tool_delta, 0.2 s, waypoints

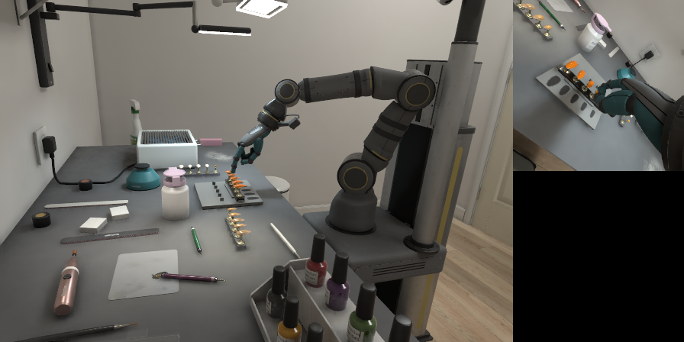R -3 279 882, 5 100 2, -96 6 -28, 0, tips 27 66 79, 24 92 102, 5 34 54. Base. Camera 1093, 1 31 95, 100 -4 0

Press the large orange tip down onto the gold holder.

R516501500499500500500t500500500i500500500m500500500 B500499500
